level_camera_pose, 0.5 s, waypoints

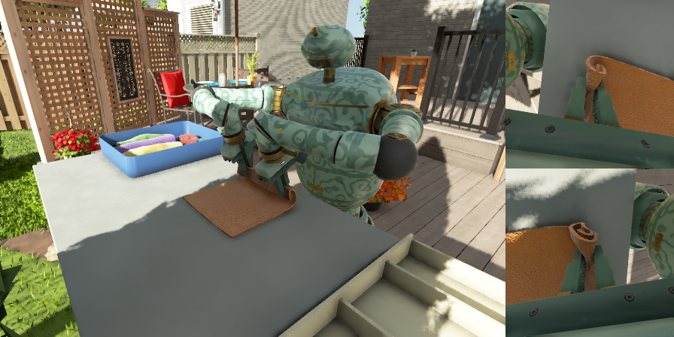R -14 383 890, 29 93 24, 62 -37 69, 13. L 92 382 743, 29 93 23, -69 37 -63, 12. Base. Camera 1232, 0 39 92, 100 -1 0
R496596473529593524562463569013 L523596436529593523431537437012 B500500500

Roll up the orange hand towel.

R493598470541585534556447564009 L521598434541585533438553442008
